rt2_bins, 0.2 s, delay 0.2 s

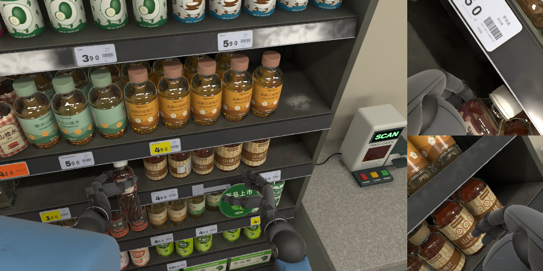R 393 -396 104, 71 64 -29, 65 -76 -7, 79, tips 17 -1 124, 28 94 124, 6 95 125, -17 96 121. L 495 -108 99, 57 -79 -20, -70 -60 38, 44, tips 17 -15 124, 26 -76 124, 6 -76 125, -15 -76 121. Camera -125 -166 858, 68 -17 -71, -23 -97 2

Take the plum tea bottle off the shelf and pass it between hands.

0 123 163 118 132 121 145 45 128 128 128 128 128 128 128 128 128 128 128 128 113 128 124 126 114 118 177 128 128 128 128 128 128 128 128 128 128 128 128
